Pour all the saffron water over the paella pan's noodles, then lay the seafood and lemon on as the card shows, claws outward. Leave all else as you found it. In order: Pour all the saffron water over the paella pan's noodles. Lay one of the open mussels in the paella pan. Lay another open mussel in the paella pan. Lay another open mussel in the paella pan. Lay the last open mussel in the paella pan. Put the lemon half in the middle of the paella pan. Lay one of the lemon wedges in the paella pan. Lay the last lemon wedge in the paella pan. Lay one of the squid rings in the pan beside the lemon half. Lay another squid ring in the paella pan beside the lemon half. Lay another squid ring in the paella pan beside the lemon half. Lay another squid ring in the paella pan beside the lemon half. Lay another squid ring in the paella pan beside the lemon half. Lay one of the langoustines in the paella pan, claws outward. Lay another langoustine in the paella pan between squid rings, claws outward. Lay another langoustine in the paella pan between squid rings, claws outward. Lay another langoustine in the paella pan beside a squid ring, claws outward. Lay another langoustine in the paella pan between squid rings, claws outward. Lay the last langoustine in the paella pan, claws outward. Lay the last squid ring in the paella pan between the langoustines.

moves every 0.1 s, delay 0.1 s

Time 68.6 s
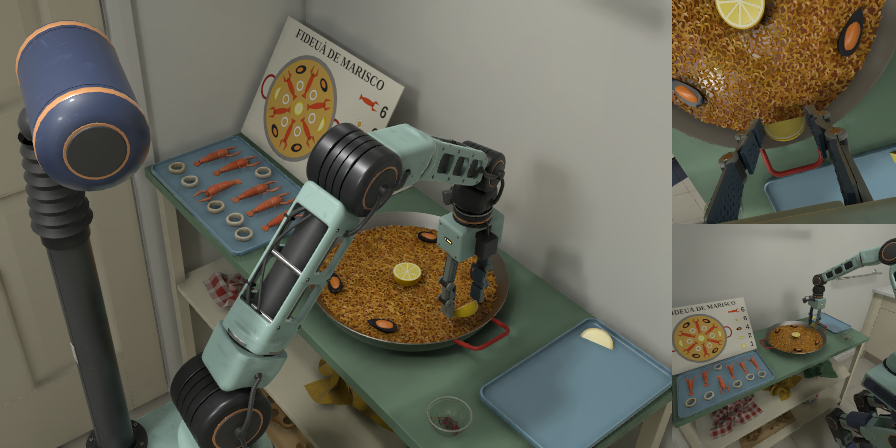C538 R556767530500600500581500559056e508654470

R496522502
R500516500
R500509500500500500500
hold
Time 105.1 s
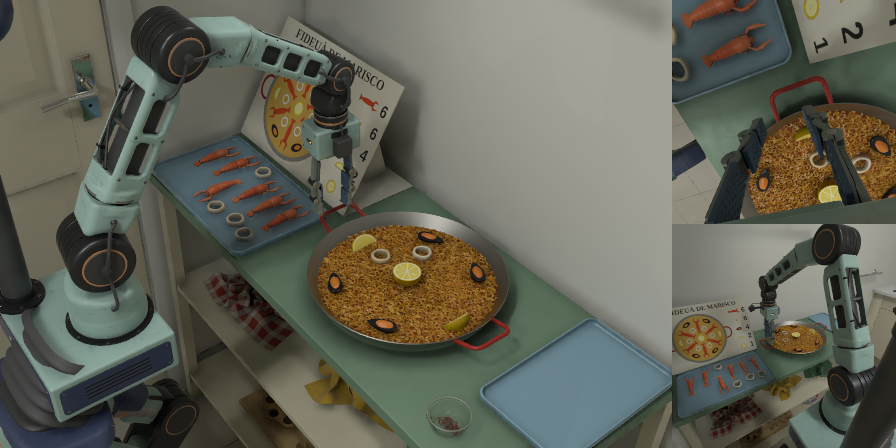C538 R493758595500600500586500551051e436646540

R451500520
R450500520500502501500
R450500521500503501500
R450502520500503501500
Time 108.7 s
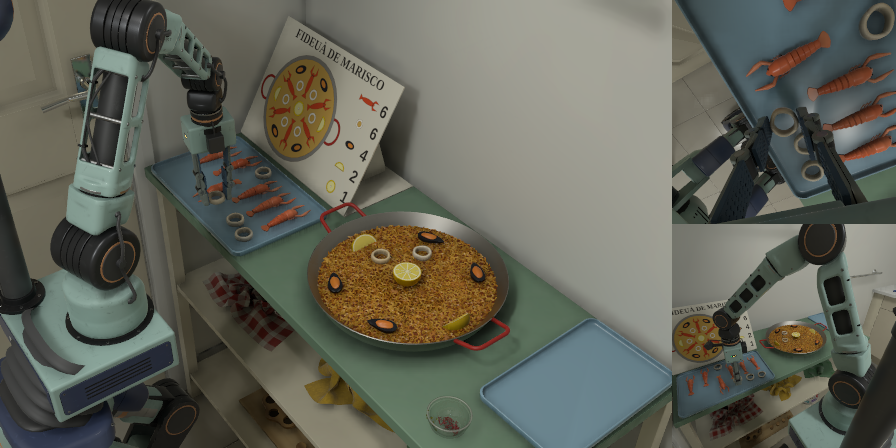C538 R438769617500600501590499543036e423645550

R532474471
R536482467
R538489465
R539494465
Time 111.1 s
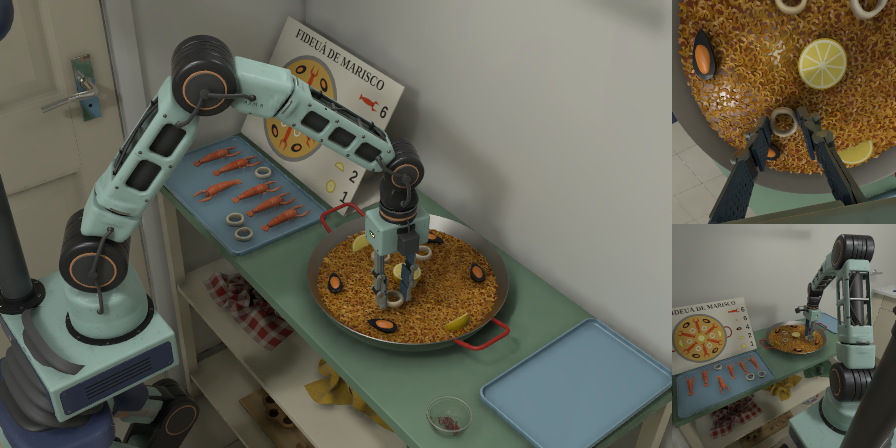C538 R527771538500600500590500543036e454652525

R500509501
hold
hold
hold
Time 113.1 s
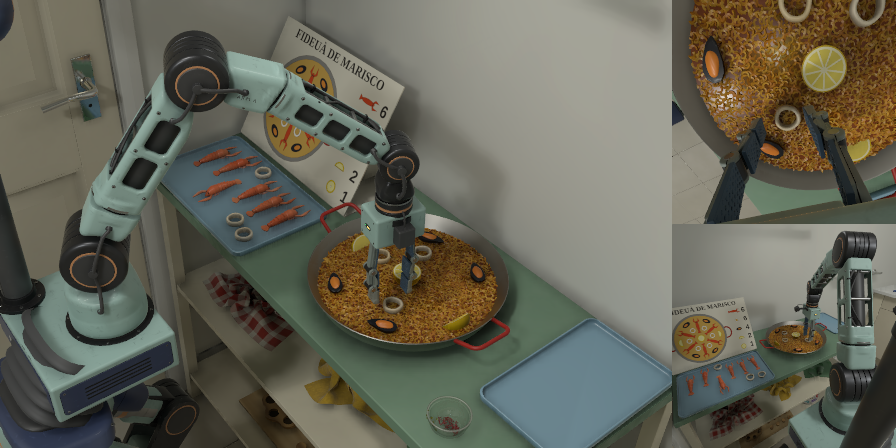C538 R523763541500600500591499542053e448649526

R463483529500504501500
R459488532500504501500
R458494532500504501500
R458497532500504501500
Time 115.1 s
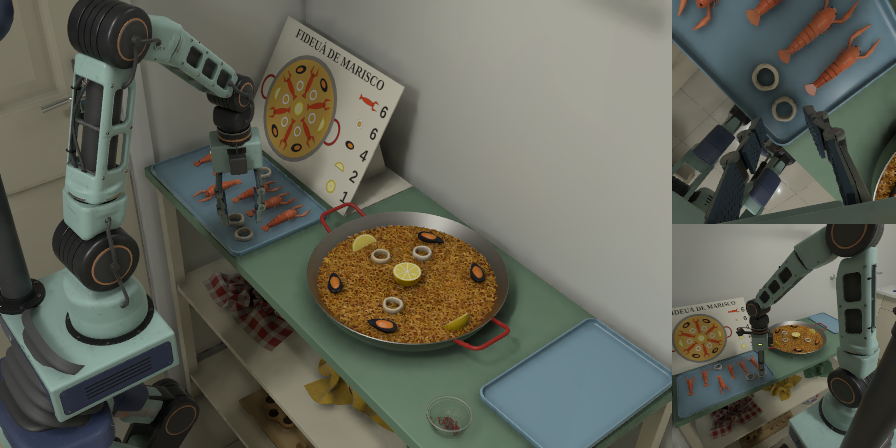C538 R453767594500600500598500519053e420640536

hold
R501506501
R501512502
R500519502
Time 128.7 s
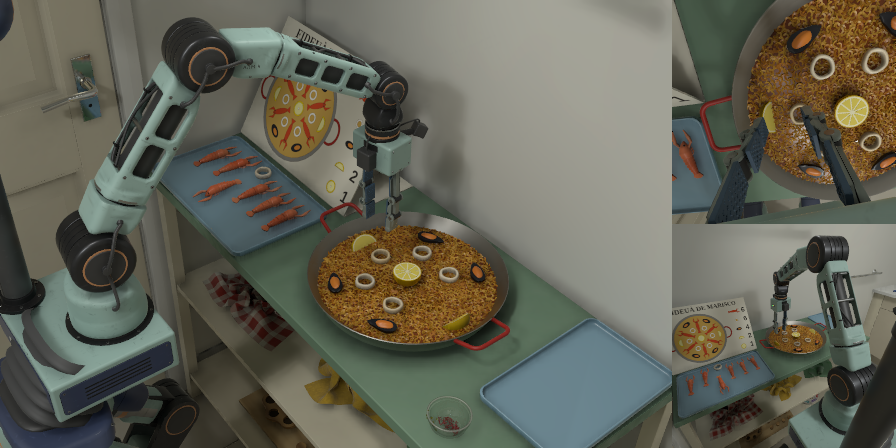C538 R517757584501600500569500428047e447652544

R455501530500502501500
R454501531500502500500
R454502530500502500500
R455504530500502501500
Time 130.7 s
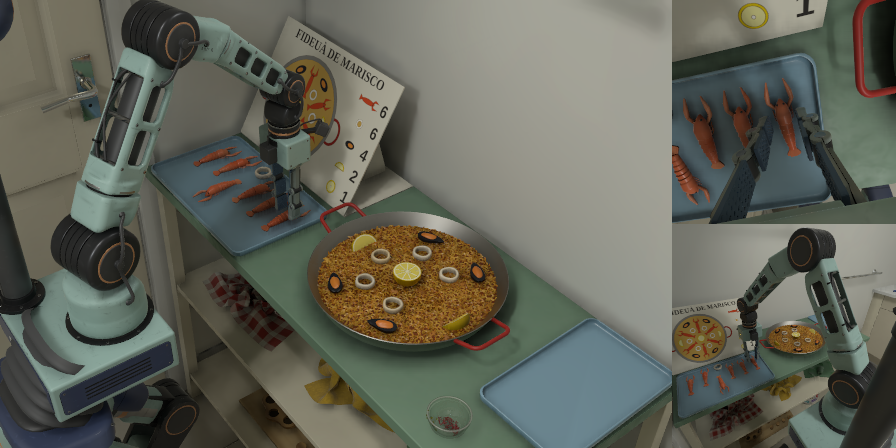C538 R476776611500600500564500423033e435651556

R500506500
hold
hold
R500500500500500500481
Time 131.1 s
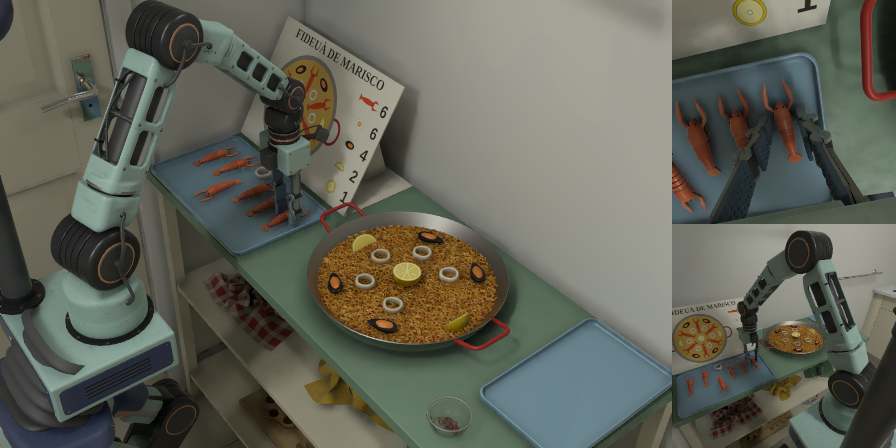C538 R476778611500600500564500423033e435651556

hold
hold
hold
hold
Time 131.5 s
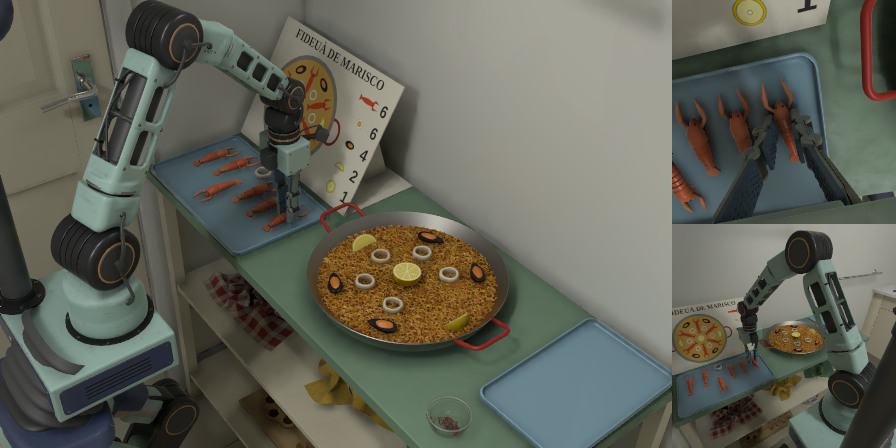C538 R476778611500600500564500423018e435651556

hold
R500497500500500500495
R500491500
R502481499
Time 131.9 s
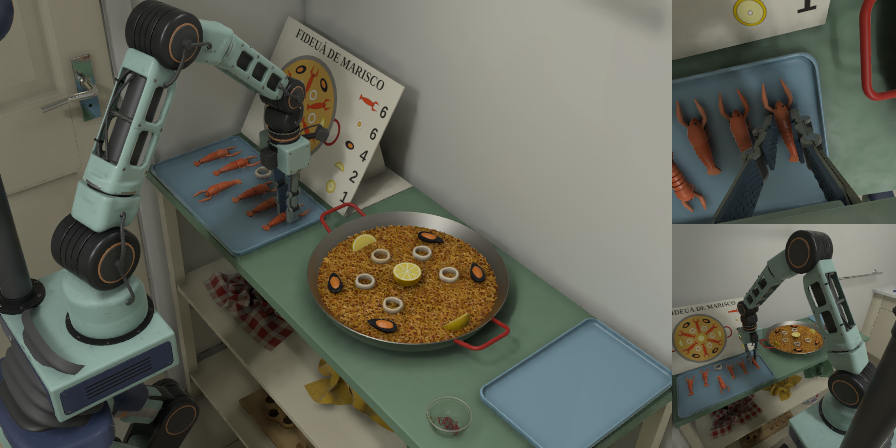C538 R476777611500600500564500423018e435651556

R506471497
R516466492
R530468486499501500500
R540475481
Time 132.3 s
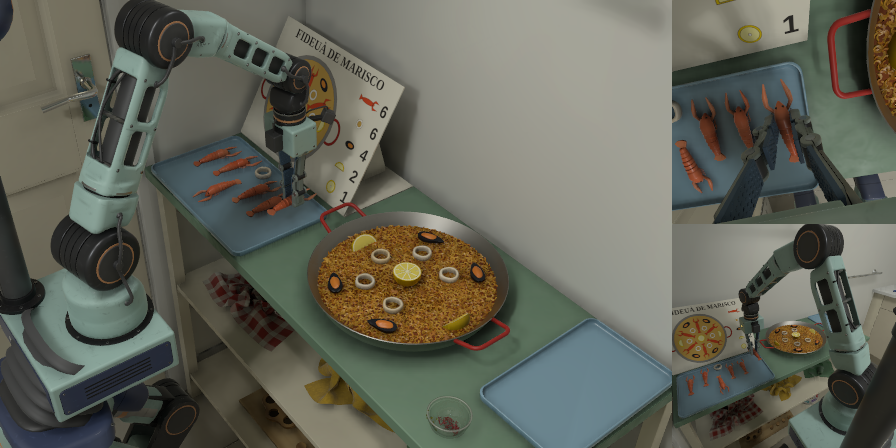C538 R483763608500600500563500423018e433648550

R546483478500501500500
R548490476
R549495476500501500500
R549498477
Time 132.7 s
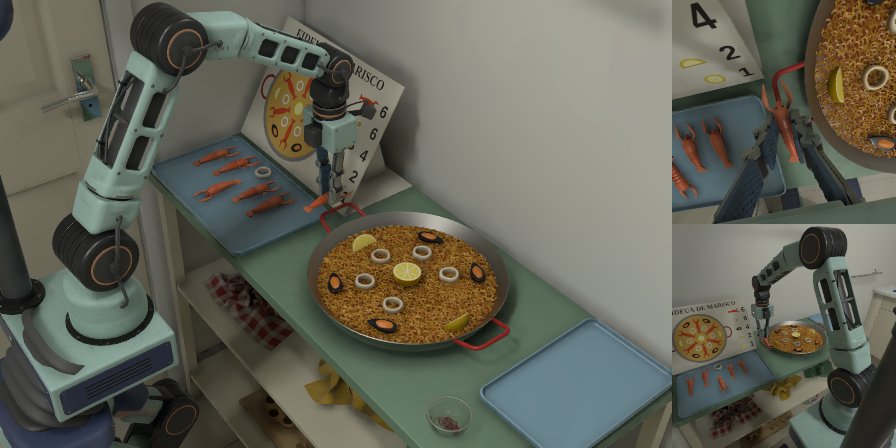C538 R501757599500600500563500422018e438649548

R549499477500501499500
R549500477
R550500477500501499500
R549502477
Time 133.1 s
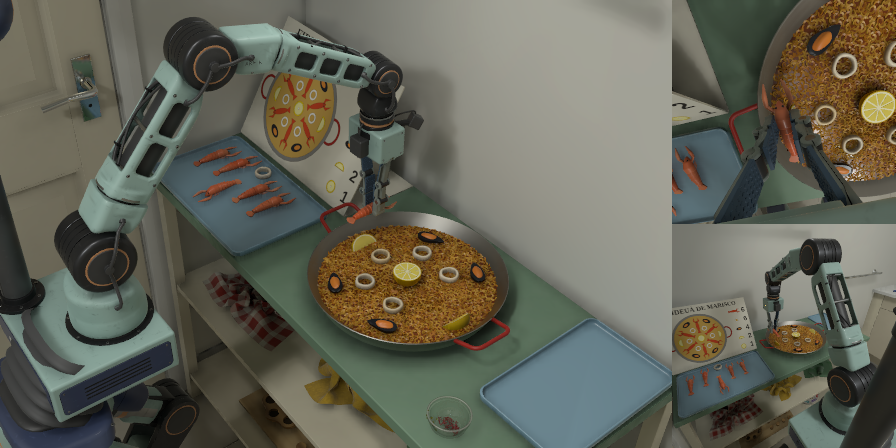C538 R522757590499600500562500421018e450655548

R549503476500501499500
R548506476
R546510478500501499500
R541515481
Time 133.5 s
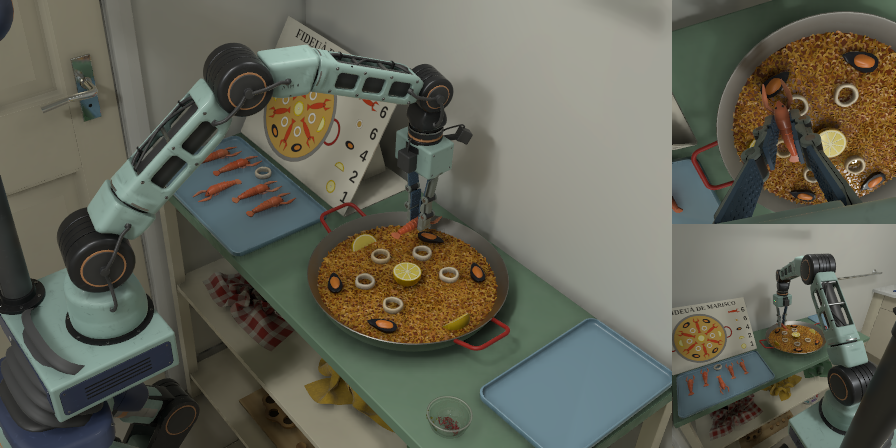C538 R546760578499600500560500420018e467669546

R533520485
R522523490
R511525495
R504521499
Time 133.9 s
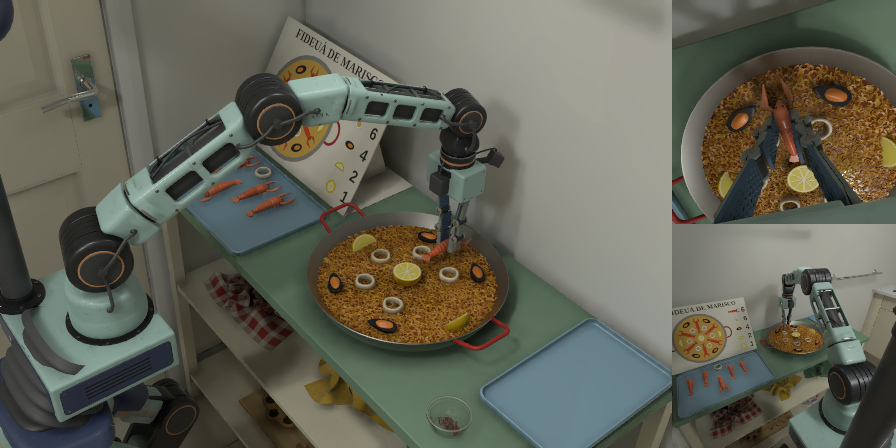C538 R556770574500600500560500420018e475679546

R500515500
R500509500
hold
hold
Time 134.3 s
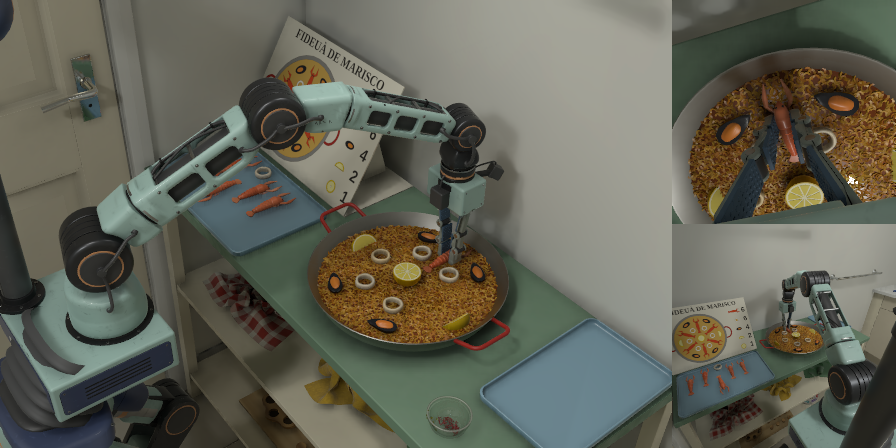C538 R557774574500600500560500420018e476680546

hold
R499500500500500500516
hold
hold
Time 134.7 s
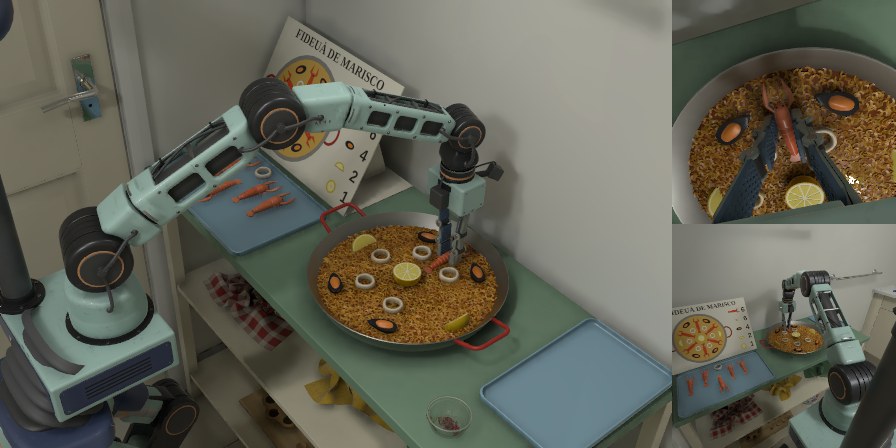C538 R556774574500600500560500420026e476680546

hold
R500496500
R500491500
R498482501
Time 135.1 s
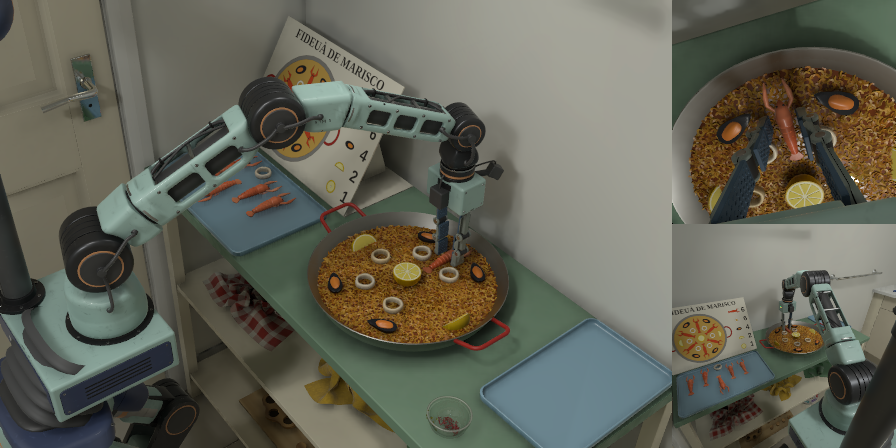C538 R556772574500600500560500420034e476679546

R492474504
R481471510
R468475516
R459481521
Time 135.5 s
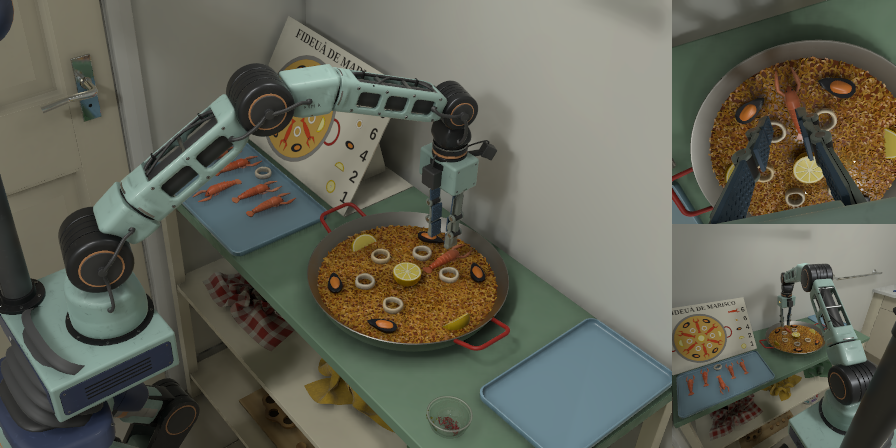C538 R549761578501600500560500420034e468670546

R455487523
R454493524500499501500
R453496524
R452498524
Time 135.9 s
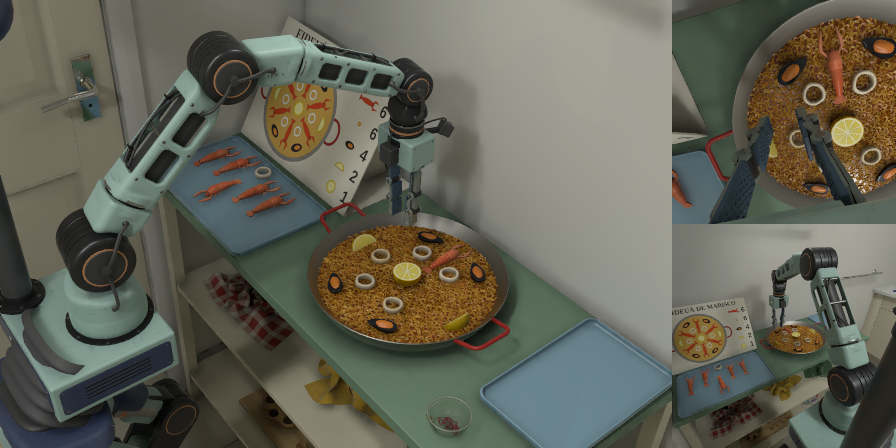C538 R528757588501600500561500421034e454658548

R454499523
R454500523
R453500524500499501500
R452500525
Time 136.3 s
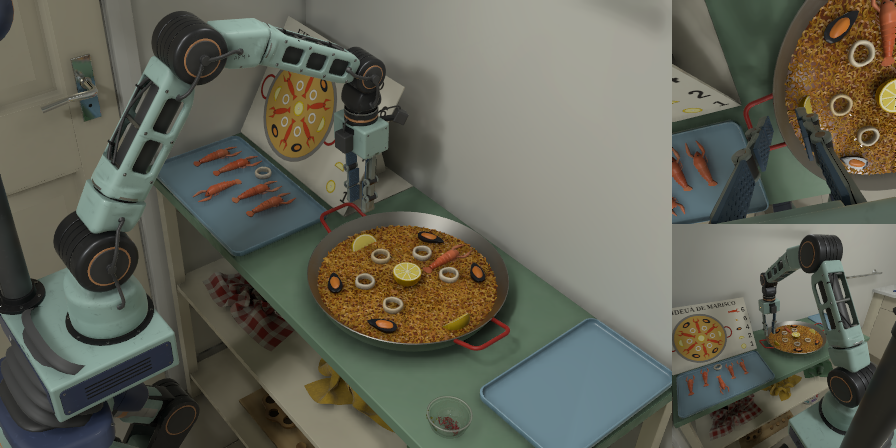C538 R508757598501600500561500421034e443651549

R453500524
R453500524
R453500524500499501500
R453500524
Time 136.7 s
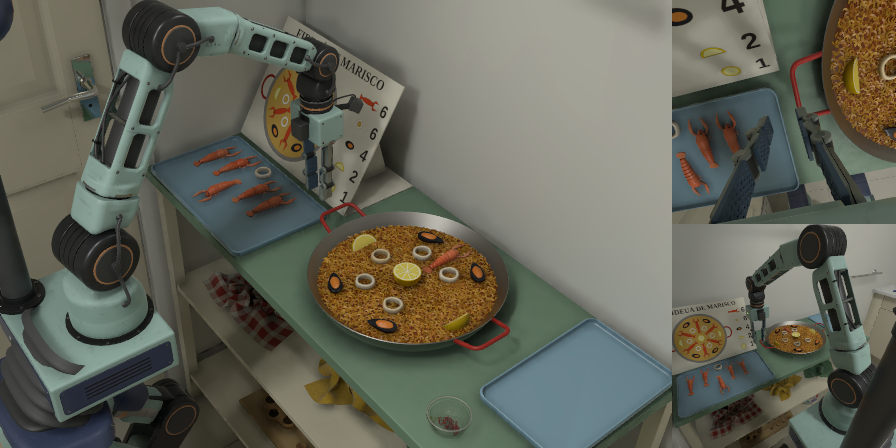C538 R487757608501600500562500421034e433648549

R452500524
R453500523
R454500523
R454501524500499501500
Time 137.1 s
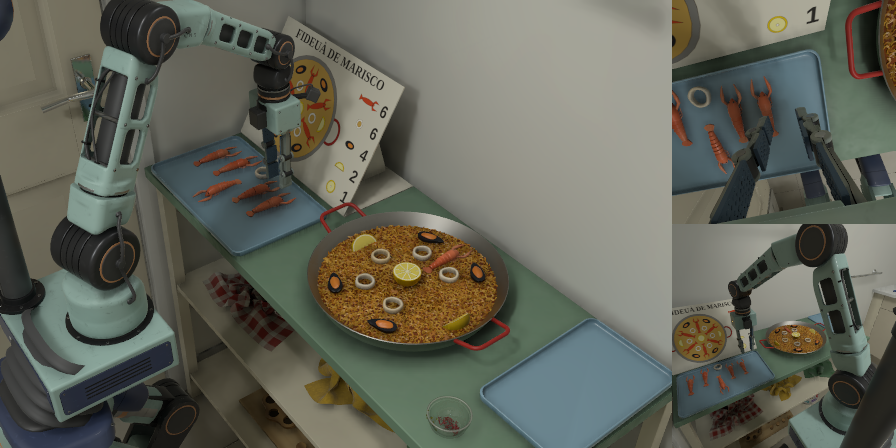C538 R466757618501600500562500422034e426646551

R453503524
R453505523
R455507523
R458511521500499500500
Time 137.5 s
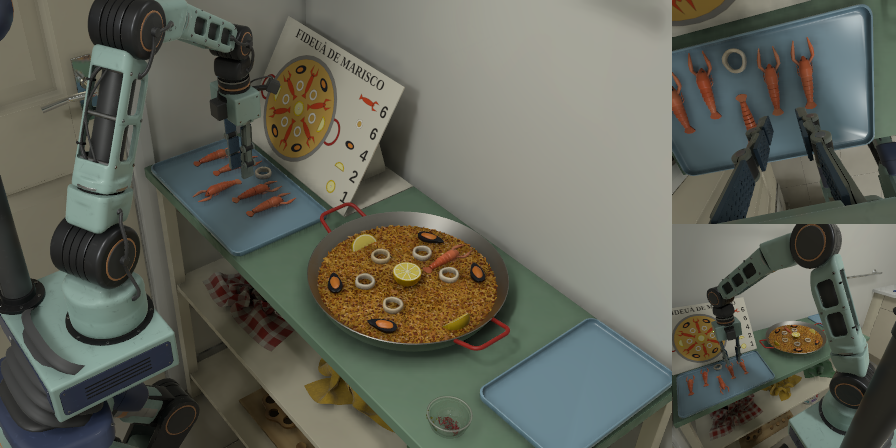C538 R449759627500600500563500422034e422646554

R465515518
R476516512
R487515507
R495511503
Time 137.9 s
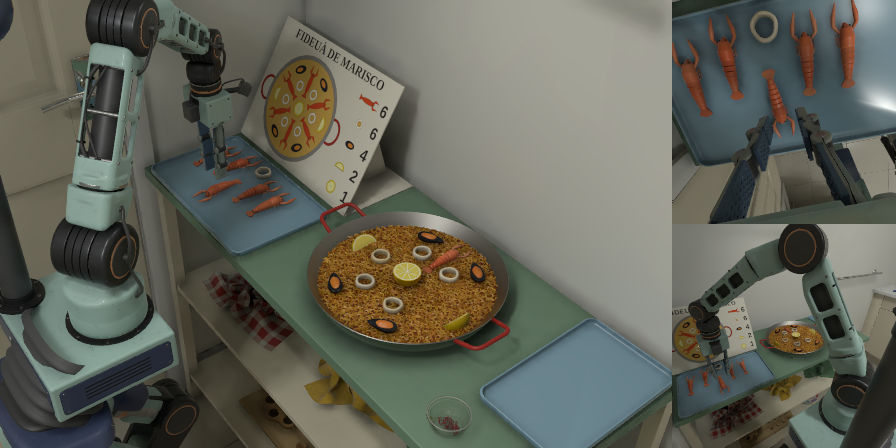C538 R435766633501600499563499423034e419649561

R499505501
hold
hold
hold
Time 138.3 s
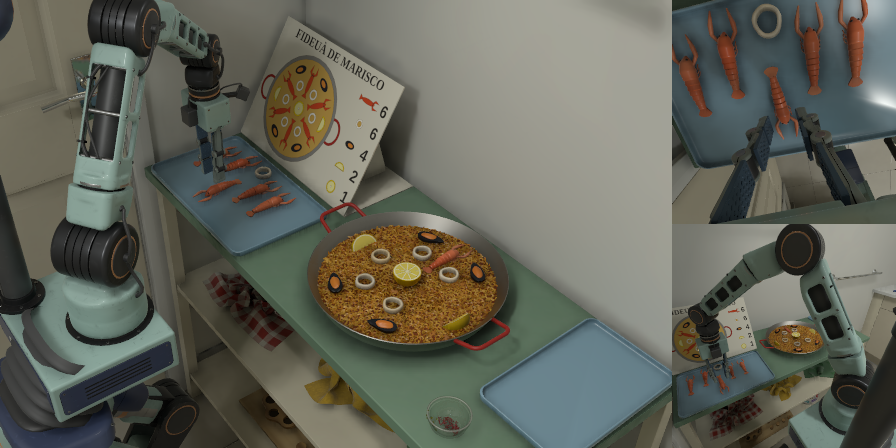C538 R435767634500600500563499423034e419649561

R498506500
R497512501500501500500
R498519501e498505509
R499522501501501500500
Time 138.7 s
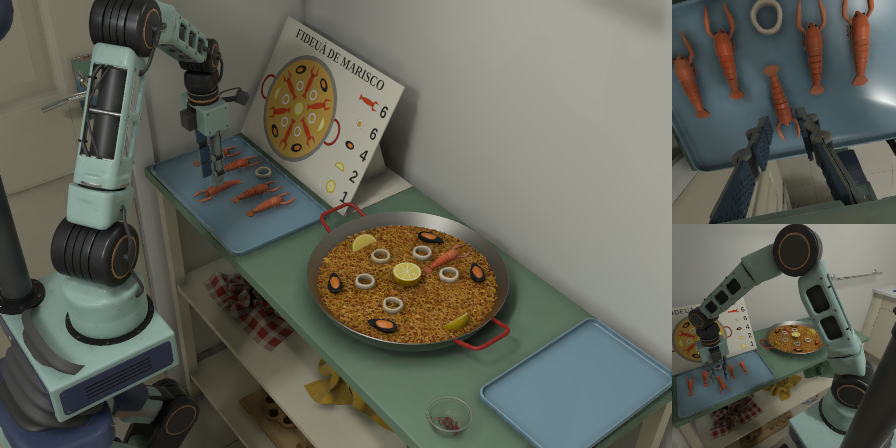C538 R434772634500600500563499422034e419651564

R499520500
R500513500
R500506500
hold
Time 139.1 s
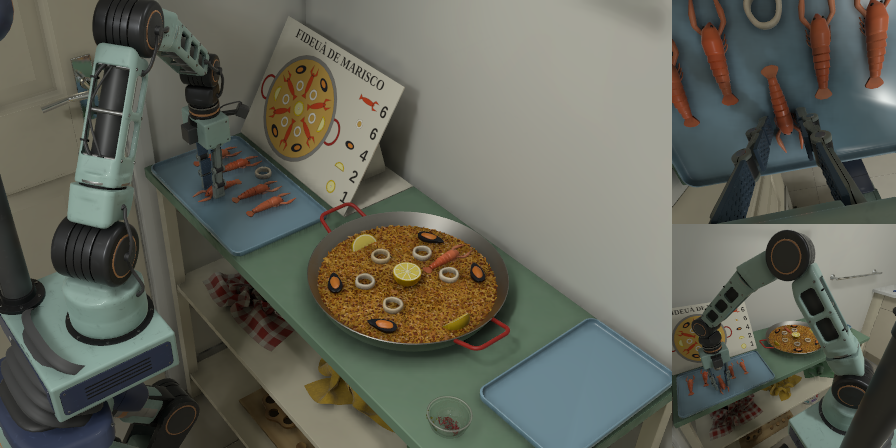C538 R434778634500600500562500422034e419652566

hold
R500500500500500500480
hold
hold
hold
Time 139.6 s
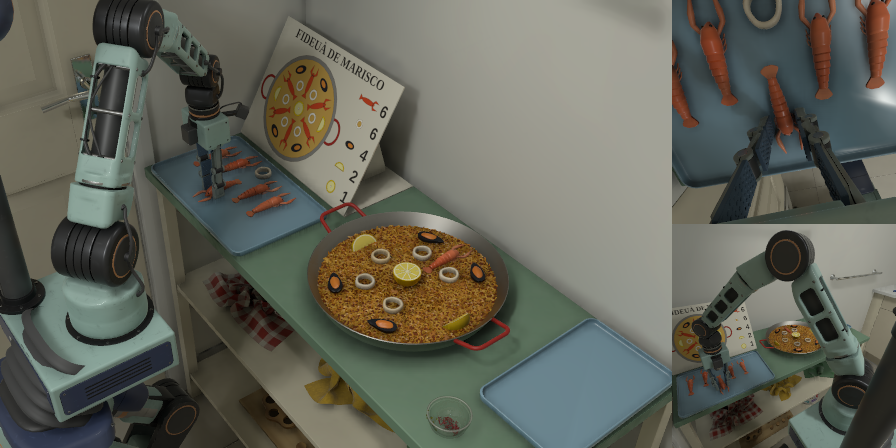C538 R434778634500600500562500422026e419652566

hold
hold
R500499500500500500495
R500493500
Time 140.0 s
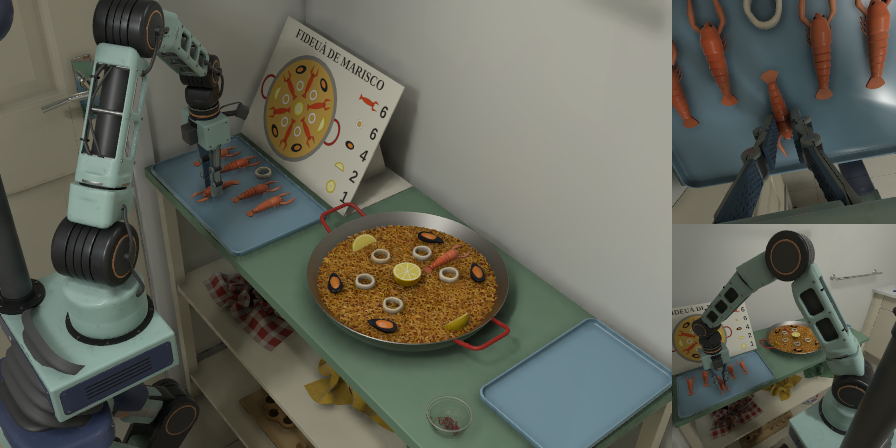C538 R434778634500600500562500422018e419652566

R501486500
R503476497
R507469491
R515468481
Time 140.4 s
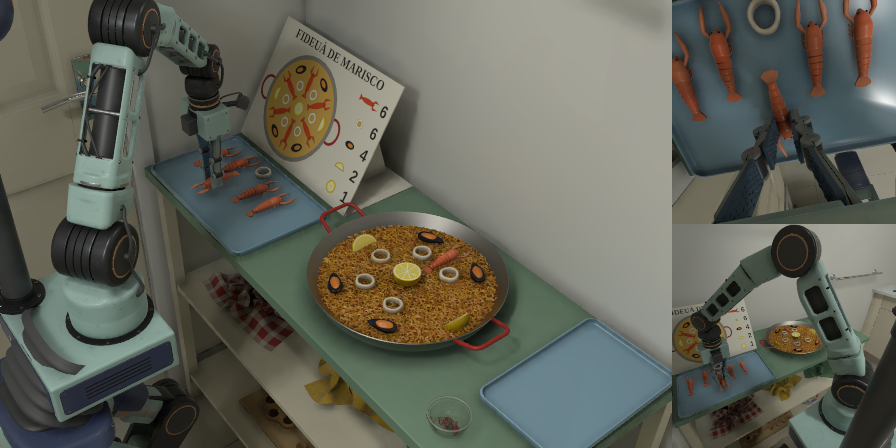C538 R435770633500600501562500422018e418650563

R524471471
R530478464499501500500
R532486460
R534492459
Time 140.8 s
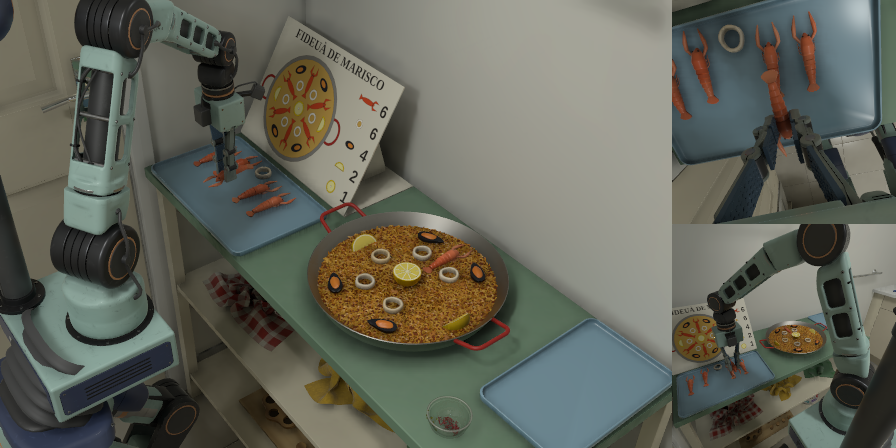C538 R447758618500600501562500421018e418643547

R534496459
R535498459
R534499459
R534500459
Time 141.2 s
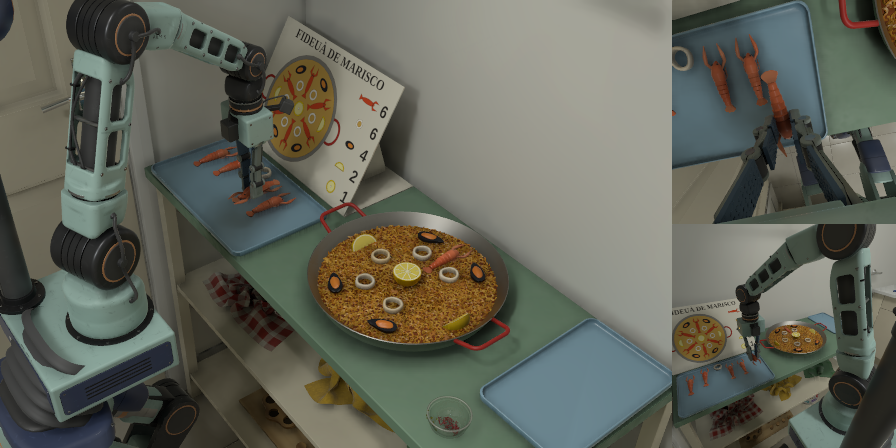C538 R461757602500600501562501421018e418641540

R534501459
R535501458499501500500
R535500459
R535499458
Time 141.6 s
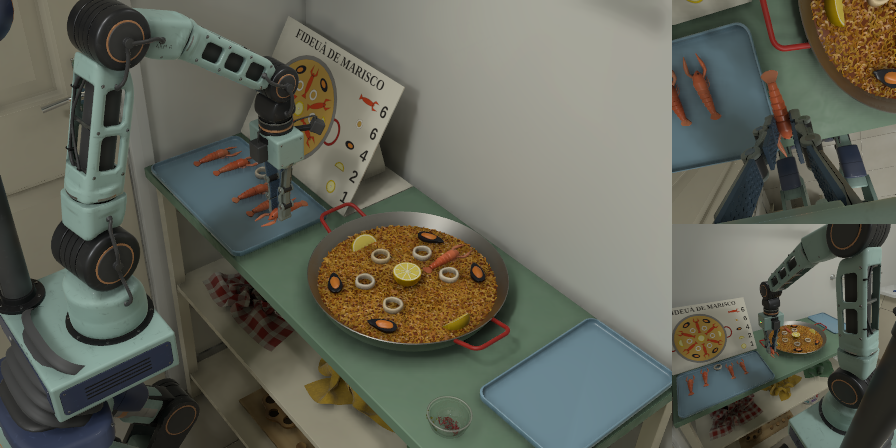C538 R478757582499600500561501421018e421640534

R534500459
R534500459
R534501459499501499500
R535503458
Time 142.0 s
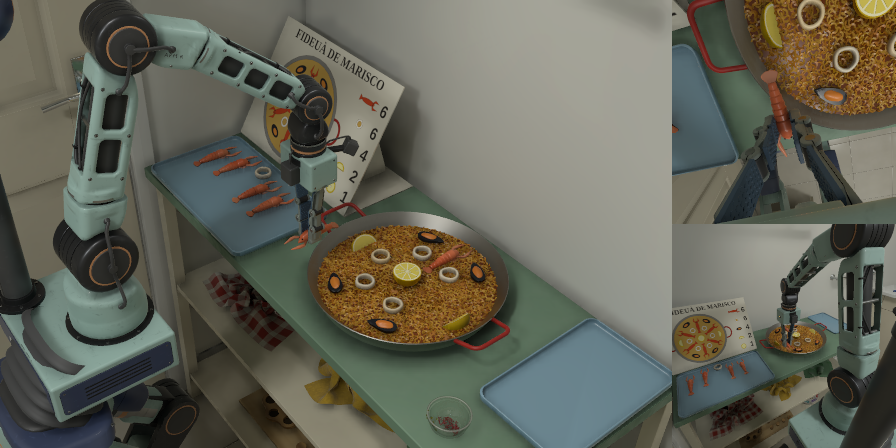C538 R493757564499600500561501420018e425641532

R534505460
R533508460
R531512462
R526518469
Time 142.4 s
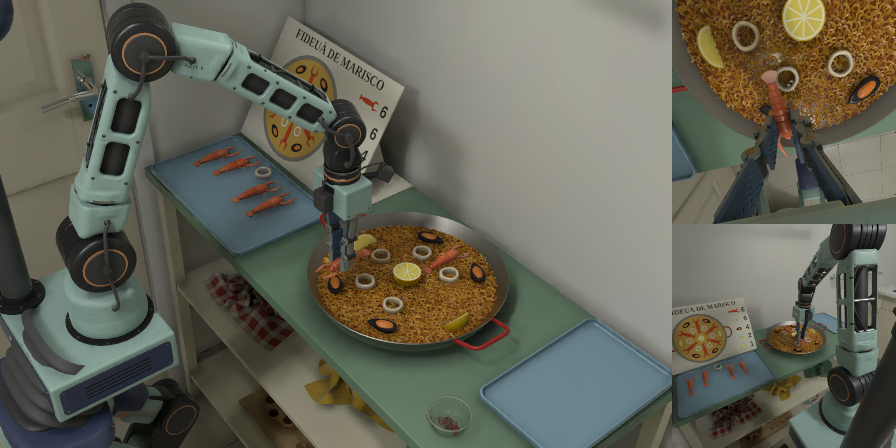C538 R507761547499600500560500420018e435643532

R519523478
R510524488
R504523495
R501518499
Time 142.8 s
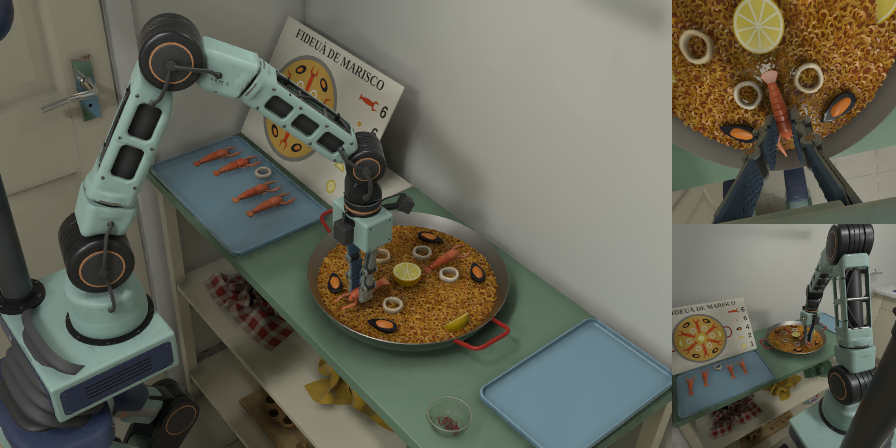C538 R512771541500600500560500420018e443647533

R500511500
R499505500
hold
hold
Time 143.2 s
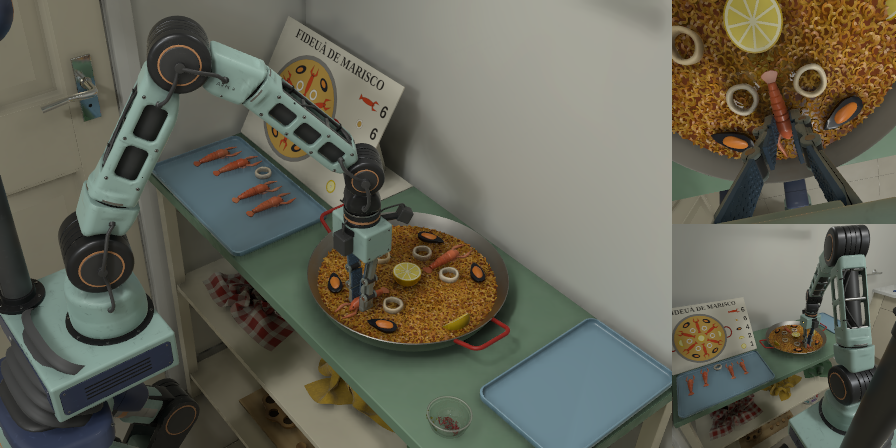C538 R512774541500600500560500420018e444648533

hold
R500501500500500500516
hold
hold
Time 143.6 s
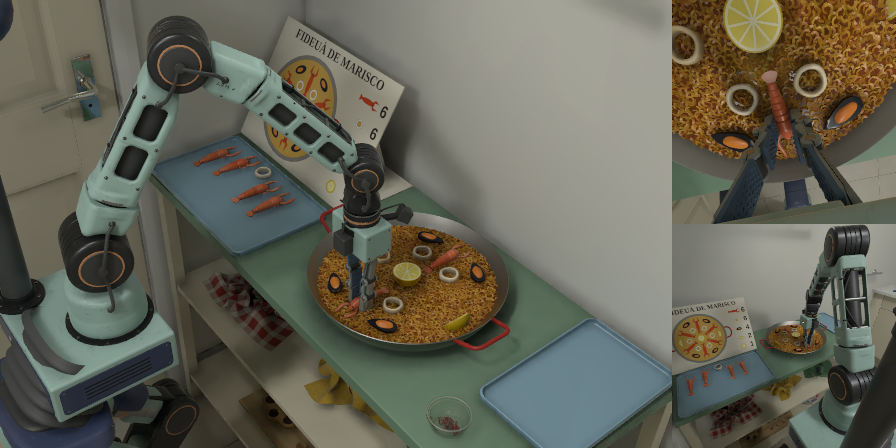C538 R512774541500600500560500420025e444648533

hold
R500501501
hold
R500497501
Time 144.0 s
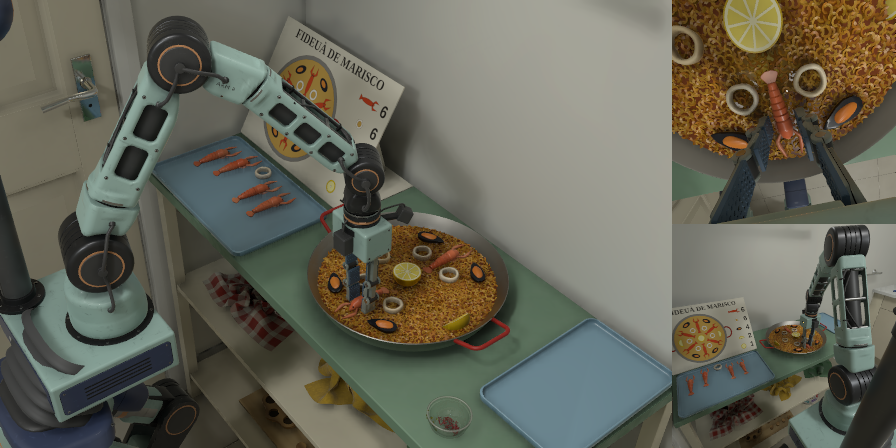C538 R512774541500600500560500420034e444648533

R500491500
R499482503
R495473509
R489471520
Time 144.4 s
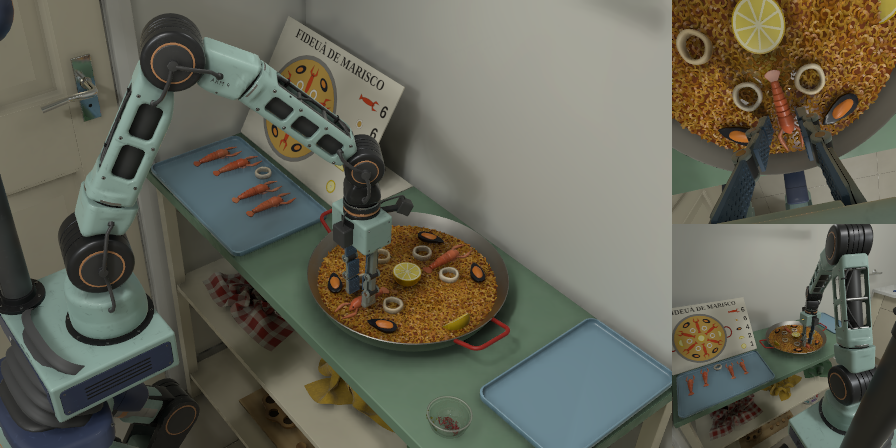C538 R512767543500600500560500420034e440646532

R482475532500501500500
R477482541
R475488546
R474494548
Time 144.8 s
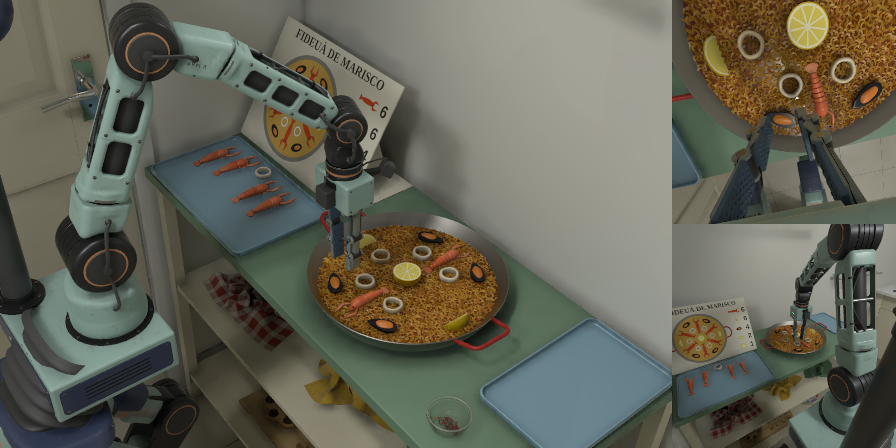C538 R504758556501600500560499420034e432643533

R474497548501501501500
R474498548
R474499548
R474500548
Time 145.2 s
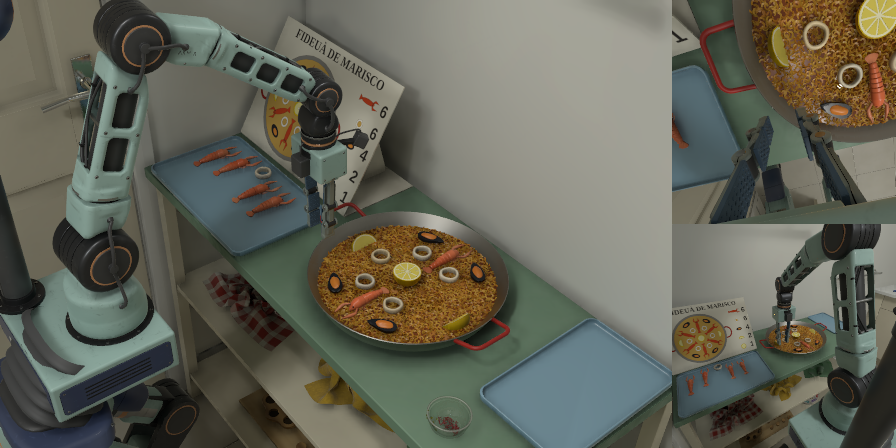C538 R491757580500600500559500419034e427642537

R474501547500501500500
R474501548
R475502547
R474504548501500501500
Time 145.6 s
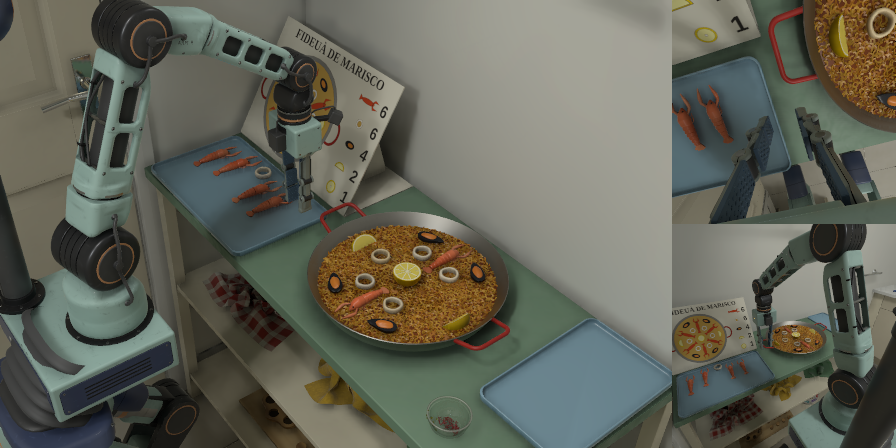C538 R479757600501600499558499419034e426644545

R474507547501501501500
R477511542
R481515536
R487516525
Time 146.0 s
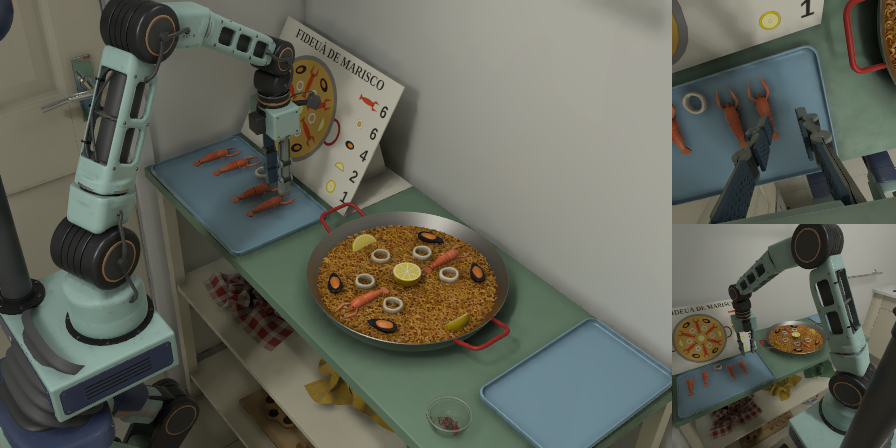C538 R469762619500600499557499418034e427648555

R493515513
R497511505
R499505501
hold
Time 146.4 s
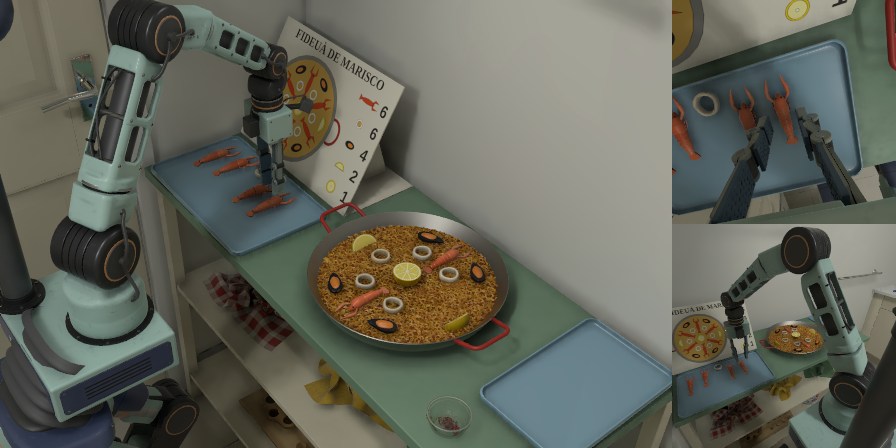C538 R467767622500600500557500418034e428650559

hold
hold
R500506501500499500500
R500512502500498500500
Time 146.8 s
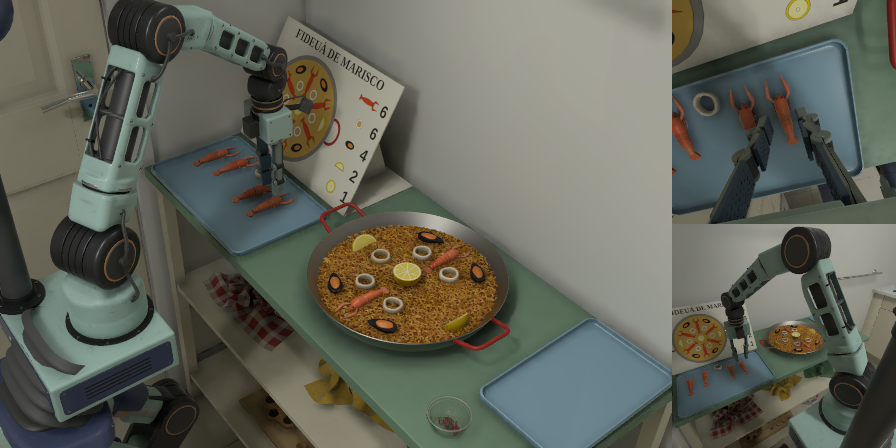C538 R467768622500600500558500418034e428650559

R500519502500497500500
R500522501500497500500
R500519501
R500514500
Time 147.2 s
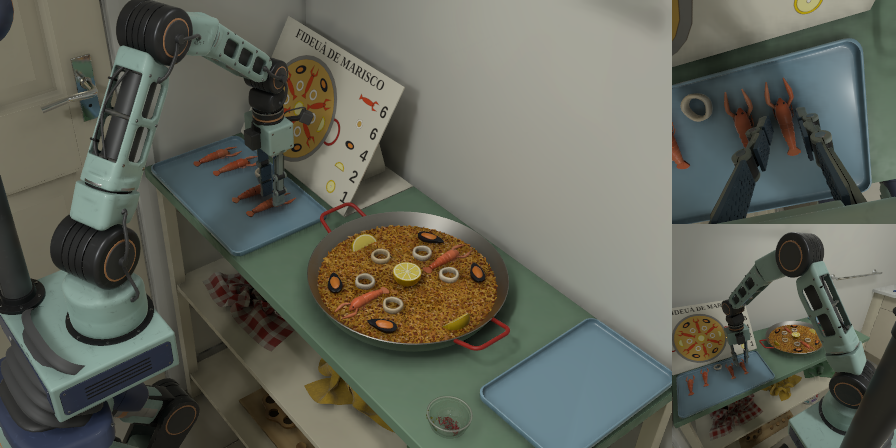C538 R467775623500600499561500420034e430653562

hold
R500502500
hold
hold
